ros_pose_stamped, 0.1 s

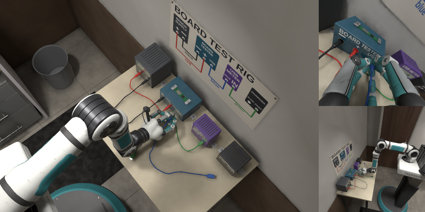R 678 124 71, 92 13 -36, 2 -96 -29, 9, tips 0 -13 145, 11 -5 145, 8 10 145, -6 9 144, -11 -4 144. Base. Camera 385 -274 1369, 20 33 -92, 85 -53 -1
pose: {position: {x: 0.6784, y: 0.1237, z: 0.0710}, orientation: {x: -0.822, y: 0.071, z: -0.551, w: 0.126}}
gripper: {position: 0.0087}
thumb: {thumb_x: 0.0000, thumb_y: -0.0129, thumb_z: 0.1451}
index: {index_x: 0.0114, index_y: -0.0046, index_z: 0.1445}
middle: {middle_x: 0.0082, middle_y: 0.0101, middle_z: 0.1445}
ring: {ring_x: -0.0065, ring_y: 0.0090, ring_z: 0.1439}
little: {little_x: -0.0111, little_y: -0.0039, little_z: 0.1441}
base: {forward: 0.0000, left: 0.0000, turn_left: 0.000}

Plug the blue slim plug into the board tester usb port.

pose: {position: {x: 0.6787, y: 0.1236, z: 0.0492}, orientation: {x: -0.811, y: 0.072, z: -0.565, w: 0.131}}
gripper: {position: 0.0000}
thumb: {thumb_x: 0.0000, thumb_y: -0.0039, thumb_z: 0.1401}
index: {index_x: -0.0009, index_y: 0.0005, index_z: 0.1371}
middle: {middle_x: -0.0007, middle_y: 0.0000, middle_z: 0.1375}
ring: {ring_x: -0.0004, ring_y: -0.0001, ring_z: 0.1379}
little: {little_x: -0.0001, little_y: 0.0000, little_z: 0.1372}
base: {forward: 0.0001, left: 0.0000, turn_left: 0.000}
